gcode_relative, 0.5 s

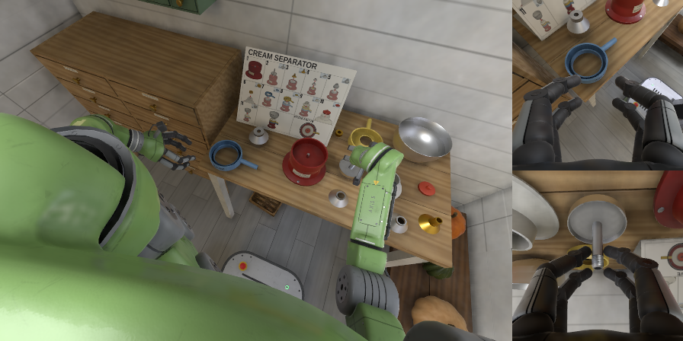R 618 -155 92, 61 0 -79, 1 100 0, 16, tips 18 -16 147, 18 16 147, -18 16 147, -18 -16 147. L 355 393 153, 47 -49 -73, -72 -69 -1, 47, tips 18 32 147, 18 -31 147, -18 -31 147, -18 31 147. Base. Camera 92 27 733, 44 19 -88, 40 -92 0

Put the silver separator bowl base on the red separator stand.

T1 G91 G1 X0.0 Y0.0 Z0.0 A0.0 B0.0 C0.0 S0.0
T1 M100 (thumb) 0.0 25.6 -14.3
T1 M100 (index) 0.0 -35.7 -22.2
T1 M100 (middle) 0.0 -35.3 -21.4
T1 M100 (ring) 0.0 35.3 -21.4
T2 G91 G1 X0.0 Y0.0 Z0.0 A0.0 B0.0 C0.0 S47.0
